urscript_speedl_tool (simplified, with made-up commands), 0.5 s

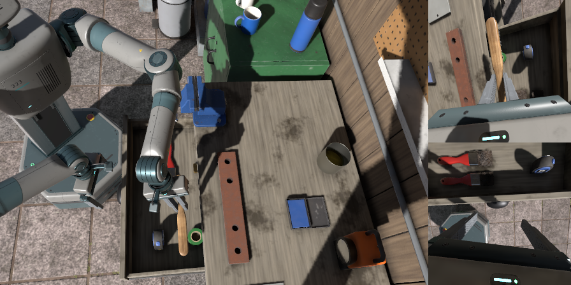R -277 1188 368, 16 99 -1, -11 1 -99, 128. L -1 1113 287, 32 94 -15, -95 31 -9, 21. Camera 1326, 9 90 43, 100 -10 0

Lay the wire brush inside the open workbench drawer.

right: speedl(in_tool([-0.009, -0.006, 0.139, 0.03, 0.07, -0.30]), a=5)
right: rq_move(0)
left: speedl(in_tool([-0.032, 0.080, 0.215, 0.00, 0.00, 0.01]), a=5)
left: rq_move(233)
